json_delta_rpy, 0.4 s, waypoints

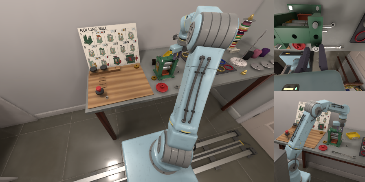R 539 -250 163, 1 0 -100, 23 -97 0, 26. Base. Camera 14 166 557, 61 -16 -78, -25 -97 0

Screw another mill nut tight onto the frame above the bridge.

{"arm": {"position": {"x": 3.0, "y": -0.5, "z": -0.1}, "rotation": {"roll": -0.5, "pitch": 0.2, "yaw": 12.6}, "grip": 0.35}}
